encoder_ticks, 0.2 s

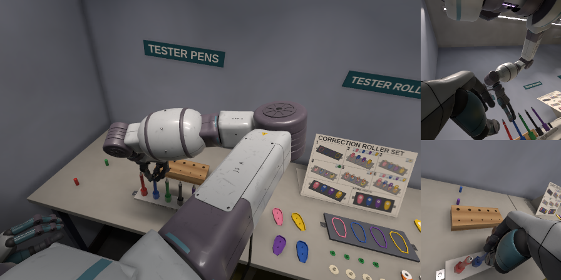R joints 120 26 -109 124 66 -96 139, 572 -8 984, -7 8 -99, 76 -64 -11, 1, tips 21 48 153, 34 68 154, 8 70 154. L joints -36 9 16 137 147 -50 -123, 293 178 966, 78 -57 -26, -21 15 -97, 30, tips 22 -33 154, 30 -83 155, 6 -84 154. Torso joints 487. Base. Camera 74 -304 1598, 79 13 -60, 23 -97 8
3415,2347,811,3456,2801,956,3632,1,21,48,153,34,68,154,8,70,154,1644,2151,2229,3610,3718,1484,649,30,22,-33,154,30,-83,155,6,-84,154,487,0,0,2048

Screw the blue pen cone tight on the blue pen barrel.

3409,2337,817,3443,2825,936,3657,0,21,47,153,34,69,154,8,70,153,1644,2152,2229,3610,3718,1484,649,30,22,-33,154,30,-83,154,6,-83,154,487,0,0,2048
